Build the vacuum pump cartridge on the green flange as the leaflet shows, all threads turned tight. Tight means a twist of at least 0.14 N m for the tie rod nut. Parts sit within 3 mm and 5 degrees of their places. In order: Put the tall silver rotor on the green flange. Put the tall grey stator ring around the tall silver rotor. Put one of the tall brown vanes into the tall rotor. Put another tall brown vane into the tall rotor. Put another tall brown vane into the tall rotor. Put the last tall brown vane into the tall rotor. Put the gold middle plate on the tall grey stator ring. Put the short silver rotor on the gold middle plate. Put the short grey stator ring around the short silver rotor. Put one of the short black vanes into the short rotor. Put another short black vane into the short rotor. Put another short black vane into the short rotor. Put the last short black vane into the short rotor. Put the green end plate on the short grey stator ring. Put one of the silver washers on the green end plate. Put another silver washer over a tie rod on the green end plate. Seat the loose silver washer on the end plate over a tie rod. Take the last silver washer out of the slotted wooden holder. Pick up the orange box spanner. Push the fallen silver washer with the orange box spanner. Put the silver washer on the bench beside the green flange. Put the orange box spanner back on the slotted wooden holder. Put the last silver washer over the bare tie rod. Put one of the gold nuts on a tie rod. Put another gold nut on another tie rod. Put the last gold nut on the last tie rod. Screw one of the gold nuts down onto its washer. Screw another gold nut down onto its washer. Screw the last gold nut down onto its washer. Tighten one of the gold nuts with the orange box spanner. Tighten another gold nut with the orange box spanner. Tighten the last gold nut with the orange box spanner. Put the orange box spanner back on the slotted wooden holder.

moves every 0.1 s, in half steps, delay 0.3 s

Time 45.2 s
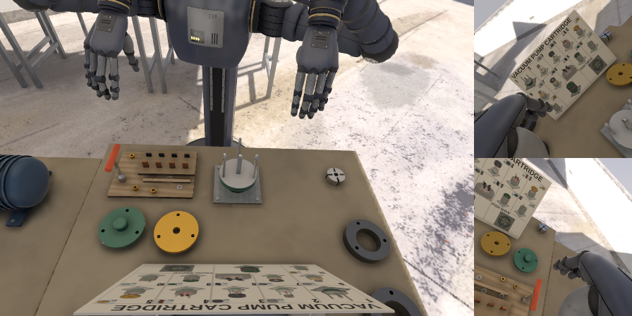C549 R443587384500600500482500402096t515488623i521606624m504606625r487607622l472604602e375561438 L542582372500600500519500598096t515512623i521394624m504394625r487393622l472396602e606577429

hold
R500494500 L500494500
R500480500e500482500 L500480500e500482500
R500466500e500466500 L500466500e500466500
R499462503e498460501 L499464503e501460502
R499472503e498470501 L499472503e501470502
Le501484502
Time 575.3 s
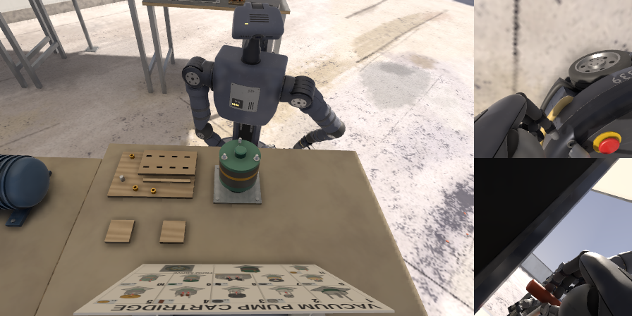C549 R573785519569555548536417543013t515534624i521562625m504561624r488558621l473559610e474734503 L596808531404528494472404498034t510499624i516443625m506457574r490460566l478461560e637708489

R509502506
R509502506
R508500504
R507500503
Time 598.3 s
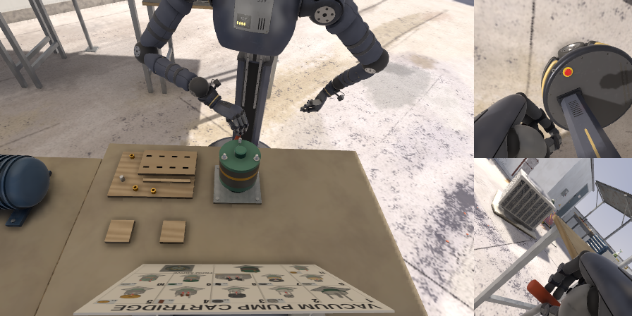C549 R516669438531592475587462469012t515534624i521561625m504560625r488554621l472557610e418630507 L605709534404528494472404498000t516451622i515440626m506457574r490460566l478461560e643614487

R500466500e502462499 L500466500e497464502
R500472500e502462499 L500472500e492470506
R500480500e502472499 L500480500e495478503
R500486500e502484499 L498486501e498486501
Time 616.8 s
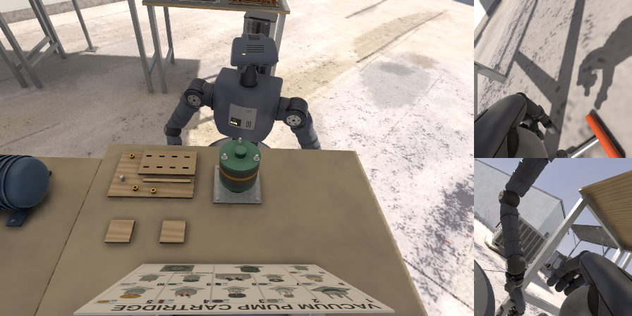C549 R505787437574564479562424483038t515520625i521573625m504573625r488574622l473576609e429749517 L579854405516599501524495597014t515473624i515433626m506457574r490460566l478461560e619749471

L503508501
hold
hold
hold
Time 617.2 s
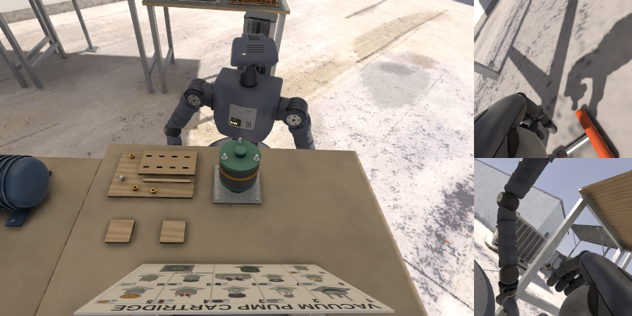C549 R505787437574564479562424483038t515520625i521573625m504573625r488574622l473576609e429749517 L580859405516599501523495597014t515473624i515433626m506457574r490460566l478461560e613752470

L502518503
L503534508499500498500
L500536507
L501532504
L501528502502500499500
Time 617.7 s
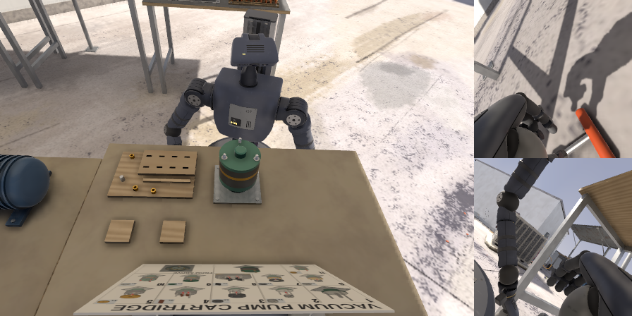C549 R505787437574564479562424483038t515520625i521573625m504573625r488574622l473576609e429749517 L580863406516599501523495597014t515473624i515433626m506457574r490460566l478461560e610753471

L500522500
L498512501
hold
hold
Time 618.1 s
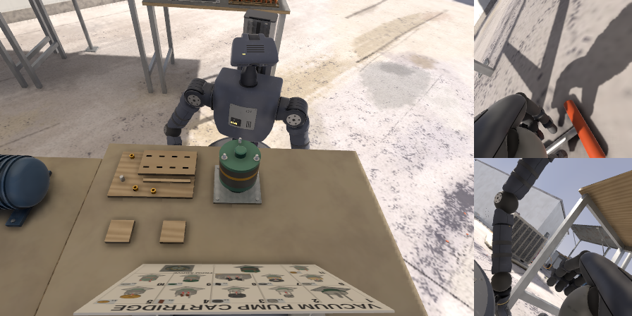C549 R505787437574564479562424483038t515520625i521573625m504573625r488574622l473576609e429749517 L580869406517599501523495597014t515473624i515433626m506457574r490460566l478461560e602756470

hold
hold
L501502502492502503500t500496500i501505500
L502502503485502503500e483508528
L502500506487502502500i501506500
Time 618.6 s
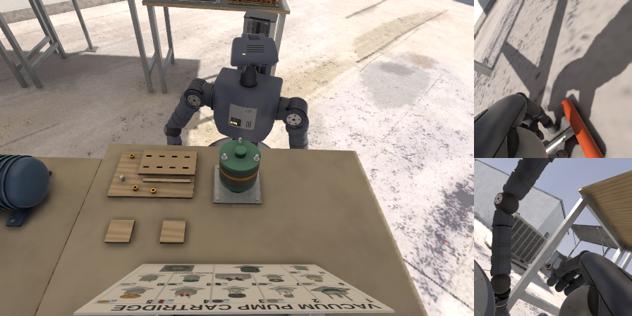C549 R505787437574564479562424483038t515520625i521573625m504573625r488574622l473576609e429749517 L580869406517599501523495597014t515473624i515433625m506457574r490460566l478461560e602756470

L499500503t500497501i501506500
L500500500498500501500i500506500
L500500500t500497500i500506500
Lt500494500i500506500
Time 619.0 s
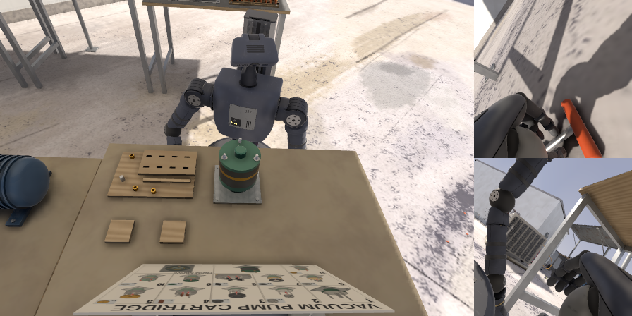C549 R505787437574564479562424483038t515520625i521573625m504573625r488574622l473576609e429749517 L580869407515599493525503597007t515469624i516439626m506457574r490460566l478461560e599757475

R500500500 Lt501494500i500501500
Lt501494499i500500499
Li501506498
Lt503485495i503516495m500500498r500500498l501500498
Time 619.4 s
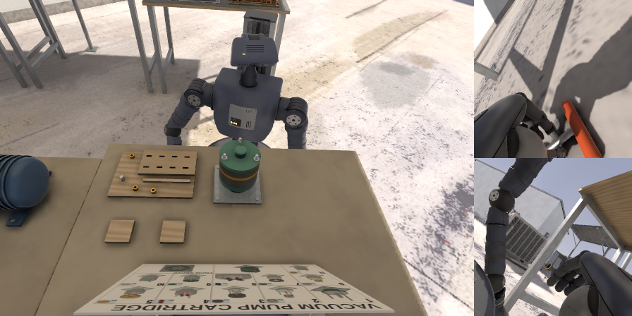C549 R505787437574564479562423483038t515520625i521573625m504573625r488574622l473576609e429749517 L580869407515599493524503597002t514468625i516444626m506457574r490460566l478461560e599757475

L501498497t503476491i504524490m500500497r500500497
L502494496t504472489i505525488m500500497r500500497l501500497
L501488494t504472488m500500497r500500497
L501474497t504479492i502518492m500500497r500500497l501500498
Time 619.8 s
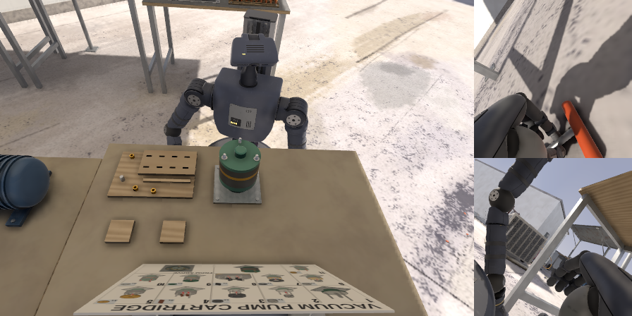C549 R505787437574564479562424483038t515520625i521573625m504573625r488574622l473576609e429749517 L580869407515599493524503597000t514466624i518448625m506457572r490460564l479461558e600757475

L497460499498500501500t505487496i502511496m500500497r500500497l500500498
L491446501501500504500t505486496i501513495m500500497r500500497l500500498
L484430501502500506500t506485495i500516493m500500497l500500498
R501500494 L477420501502500511500t507482494i503519492m500500497r500499497l500499498
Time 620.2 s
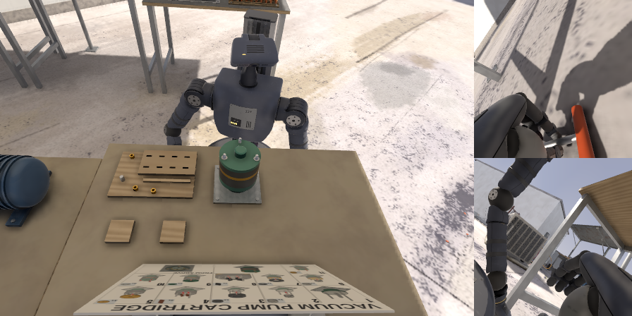C549 R505787437574564479562424483038t515520625i521573625m504573625r488574622l473576609e429749517 L580863406514599492524504597000t512464624i518446626m506457568r490460560l479461555e605756477

R506498484499500498500 L469416504503500515500t506479492i504521491m500500497l500499498
R510498472 L462414504504500517500t506476490i505523489m500499498
R514498464501498497500 L457416505505500518500t505474489i505525487m500499498r499499499l500499499e550466485
R521498459499498496500 L453418503506500520500l500499499
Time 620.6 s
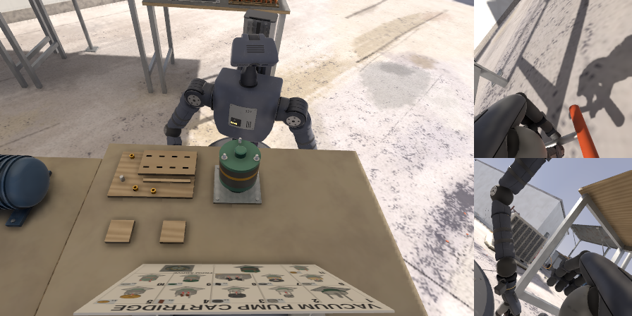C549 R505787435574564479561423483038t515520625i521573625m504573625r488574622l473576609e429750516 L574845407506600494524504597000t514465624i516447626m507456564r491459557l479460552e620749479

R527498458499498496500 L451420502506500523500i505525488m500499499r500499499
R532500459499498496500 L447422504505500525500t506475490r500498499l500499499
R536502461498500494500 L446424505505500525500
R540504466498500494500 L447424504506500527500
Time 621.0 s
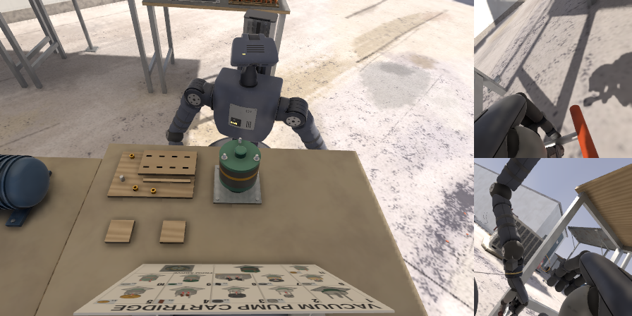C549 R511786426576561480559421484038t515520625i521573625m504573625r488574622l473576609e434753507 L563827408490599498523504597000t513464624i517447626m507455563r490458556l478459551e629742476

R543506471498498494500 L450426505507500529500
R542508476497498495500 L455434504506500527500e519482482
R536510482498500497500 L462444504507500524500
R530512487499500496500 L472454505506500523500
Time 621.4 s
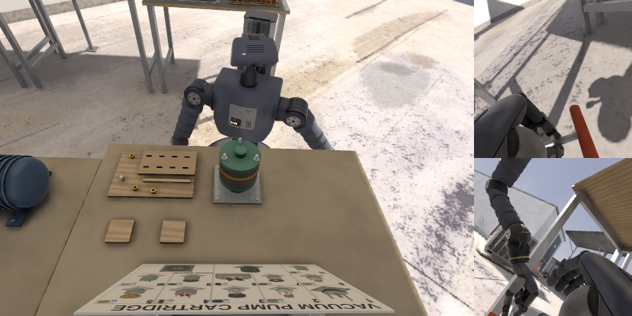C549 R518787419579558481556418486038t515520625i521573625m504573625r488574622l473576609e442756499 L552812409472596502522504597000t513464624i516447626m507455563r490457556l478458551e634738474

R523512491 L481466503505500518500
R517508496499500498500 L488478503503500512500
hold
hold
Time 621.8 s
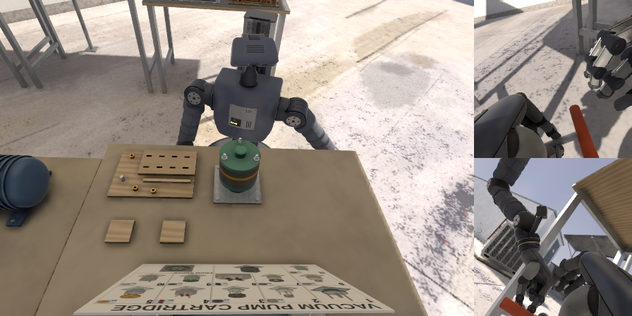C549 R526790416581555480553416487038t515520625i521573625m504573625r488574622l473576609e449757495 L544801411456590506521503598000t513464624i516447626m507455563r490457556l478458551e636735471

hold
Lt507475490
hold
hold
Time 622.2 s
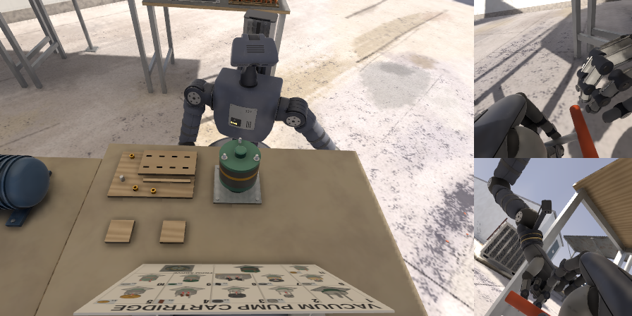C549 R526790416581555480553416487038t515520625i521573625m504573625r488574622l473576609e450757494 L544801411455589507521503598000t513464624i516447626m507455563r490457556l478458551e637735471

R500498500499500498500 L500496500501498502500
R500496500 L502494499502496506500
R502492499499500496500 L503490498505494511500
R504490499498500494500e499498498 L505488497507492514500
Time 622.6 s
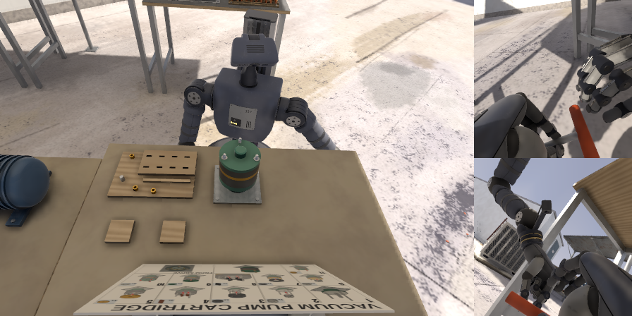C549 R526790416582554480553416488038t515520625i521573625m504573625r488574622l473576609e450757494 L544800411454588507520503598000t514464624i516447626m507455563r490457556l478458551e637735472

R506490498498502494500 L506484498508492516500
R508494497498502494500 L506484498507492517500
R512496499498500494500 L505486497506490515500
R513500498498500494500 L505488497506492513500
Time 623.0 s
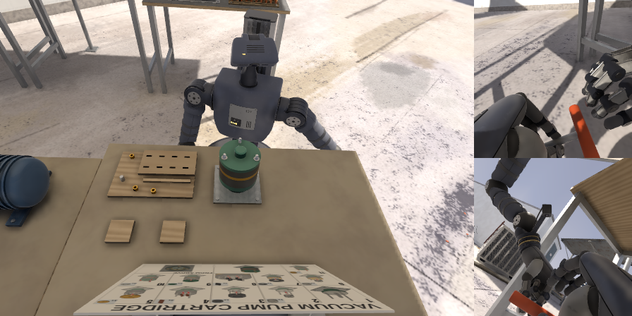C549 R527788416583551479550414488038t515520625i521573625m504573625r488574622l473576609e450757494 L544798410446584508515500599000t514464624i516447626m507455563r490457556l478458551e639733472

R515502497499502496500 L503490501505494511500
R515504497 L503494501
R511504498 L500496500
R508504497 L500498500501500502500
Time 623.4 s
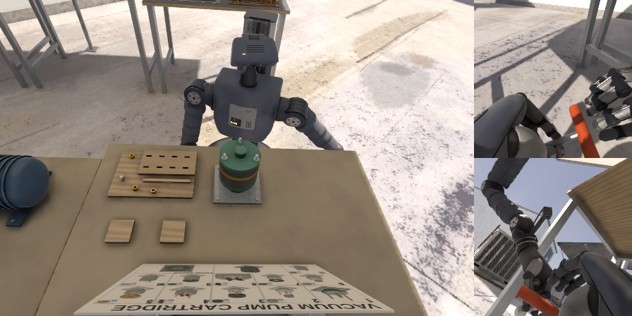C549 R531787415585547478546412488038t515520625i521573625m504573625r488574622l473576609e454758494 L545795410436577508509497600000t514464624i516447626m507455563r490457556l478458551e640732474

hold
L500500500500500500500
hold
hold
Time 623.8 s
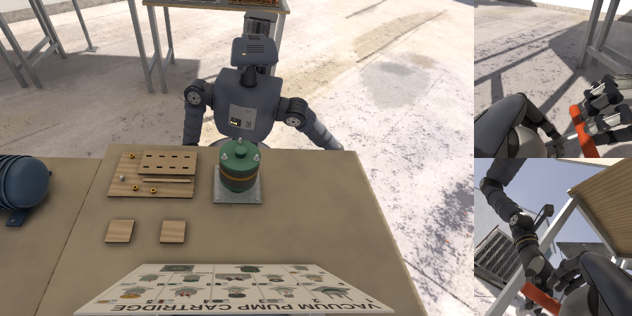C549 R532788415585547478546412488038t515520625i521573625m504573625r488574622l473576609e455758493 L545795410436576508509497600000t514464624i516447626m507455563r490457556l478458551e640731474

hold
R503502498501498497500t500502500m500499500r500495500l500495500
R509506496502496496500t501507499i500497500m500498500
R511506495502496496500t500504500m500496500r500497500l500497500
R511506495t500504500m500499500r500499500l500499500
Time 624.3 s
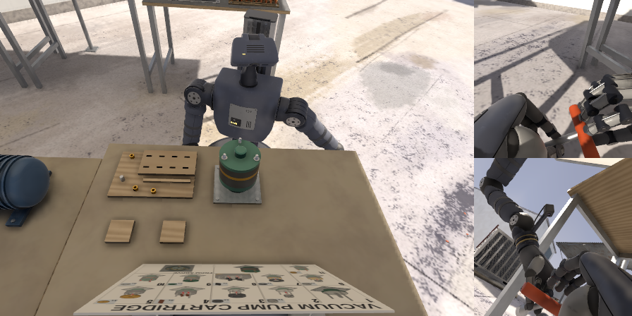C549 R532788414586547478545412488037t515521625i521573625m504573625r488573622l473575609e456758492 L545795410436576508509497600000t514464624i516447626m507455563r490457556l478458551e640732474

R508504497500498500500t500509498i500495499m500497499
R506504498t500502500i500498500m500499500 Lt507476490i505526487
R502502499t501506498i500496499m500496499
Rt500495501i500501500m500499500
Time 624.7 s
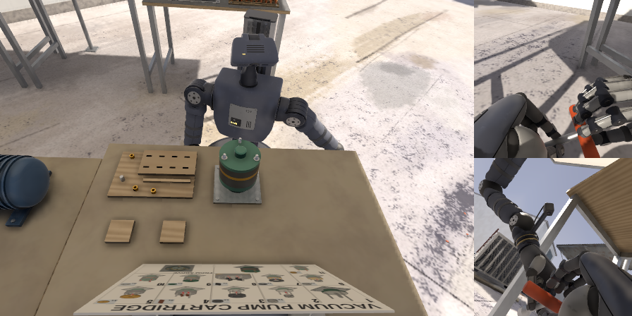C549 R535790414587545480544411488029t515526624i521570625m504570625r488569621l473571609e458758489 L545795410436576508509497600000t514464624i516447626m507455563r490457556l478458551e640732474

hold
Ri500502501
hold
hold
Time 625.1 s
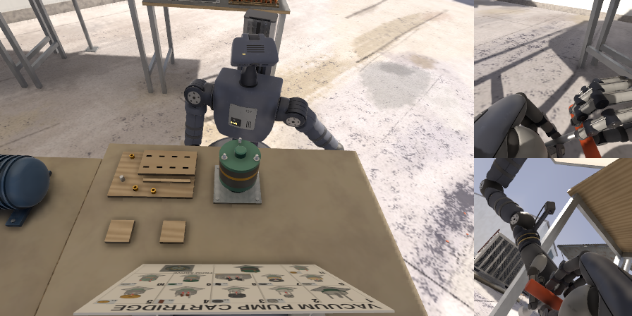C549 R535790413587545481544411489024t515529624i521567625m504568625r488569621l473571609e458758489 L545795410436576508509497600000t515464624i517447626m507455563r490457556l478458551e640732474

Rt500505500i500495500m500496500r500495500l500495500
hold
Ri500494500m500496500r500495500l500495500
Rt500504500i500495500m500496500r500495500l500495500
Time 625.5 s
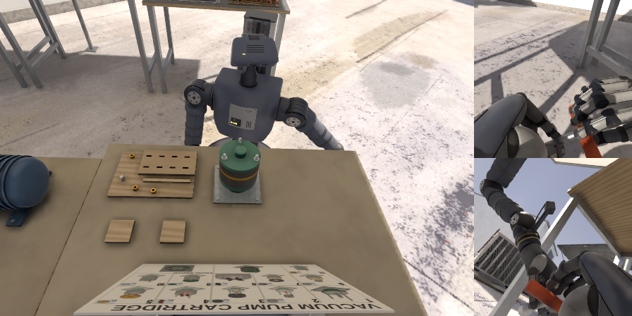C549 R535790413587546481544411489028t515525624i521568626m504568625r488569622l473571609e458758489 L545795410436576508509497600000t515464624i517447626m507455563r490457556l478458551e640732474

Ri500495500m500496500r500495500l500495500
Rt500504500i500494500m500496500r500495500l500495500
Rt500499500i500499500m500495501r500495500l500495500
Rm500498500r500500499l500495500
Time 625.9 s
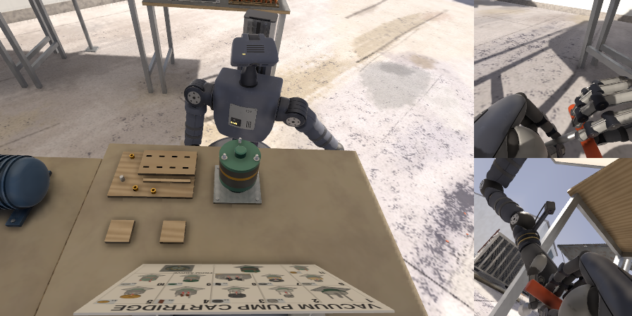C549 R535790413587546481544411489016t515531624i521562626m504562625r488562622l472564609e458758489 L545795410436576508509497600000t515464624i517447626m507455563r490457556l478458551e640732474

Rt500509497i500495498m500500499r500499500l500496500
Rt501517495i499491497m500499498r500499500
Rt502520494i499489497m500497498r500498499
Rr500496499
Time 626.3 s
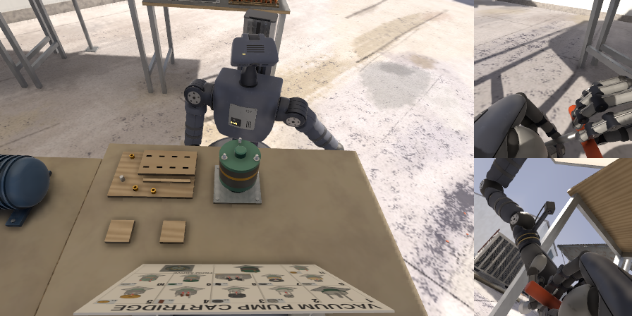C549 R535790413587546481544411489015t515530625i521559626m504560625r488559621l472557609e458758489 L545795410436576508509497600000t516464624i517447626m507455563r490457556l478458551e640732474

Ri500489496 Lt504476491i505526486
Rt502517495
hold
hold
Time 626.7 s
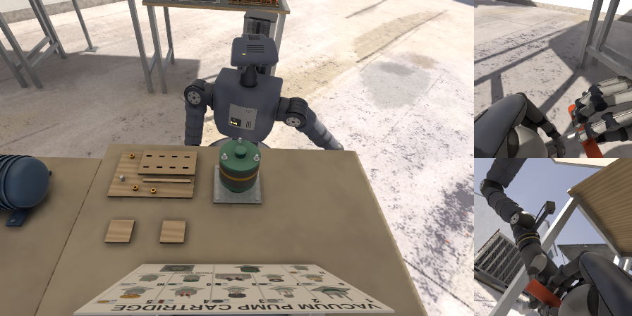C549 R535790413587546481544411489012t515532624i521559626m504560625r487559622l472556609e458758489 L545795410436576508509497600000t516464624i517447626m506455563r490457556l478458551e640732474

Rt500515495i499489496m501496499r501496499 Lt503477491i504520490
hold
hold
hold
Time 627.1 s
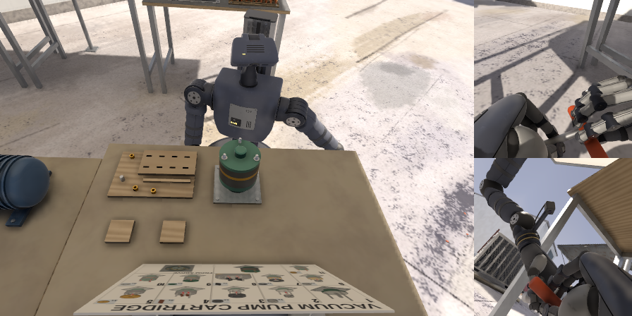C549 R535790413587545481544411489011t516534624i522559626m504560625r487558622l472556609e458758489 L545795410436576508509497600000t517462624i517453623m507455563r490457556l478458551e640732474

Lt500495498i500499501
Lt497514501i499496502
Lt495521502i499495502
Lt496523502i499495501
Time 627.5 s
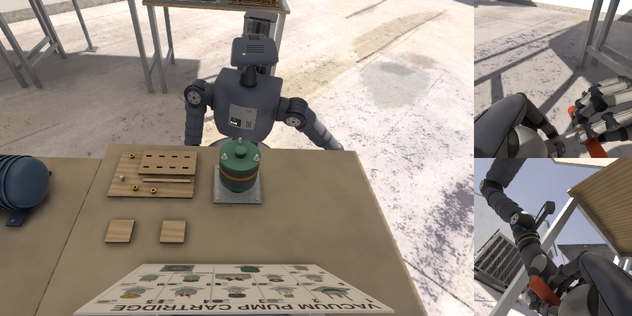C549 R535790413587545481544411489011t516533624i521559626m504559625r488557622l472556609e458758489 L545795410436576508509497600000t516463624i517451625m506455563r490457556l478458551e640732474

Rt499513496r500496498l500499500 Lt496523500i499498501
Rt500504499i500498500r499500500 Lt496522498i501498501
Rt500499501i500500501m500502501r500501501 Li502496501
Rt501501500i500498500m500501501l500499500 Lt498510498i502495501
